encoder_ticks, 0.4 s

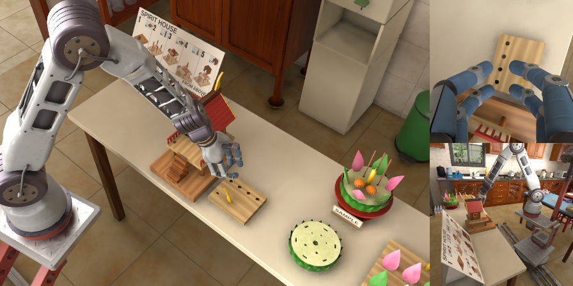R joints 42 27 124 102 -11 31, 653 -403 951, 21 -43 -88, -98 -9 -19, 20, tips 18 -18 147, 18 18 147, -18 18 147, -18 -18 147. Torso joints 445. Base. Camera -48 -718 1997, 56 30 -77, 48 -88 1
2520,2359,3458,3205,1928,2402,20,18,-18,147,18,18,147,-18,18,147,-18,-18,147,445,0,0,2048

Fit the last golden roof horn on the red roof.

2517,2438,3392,3401,1791,2322,20,19,-18,147,18,18,147,-18,18,147,-18,-18,147,445,0,0,2048
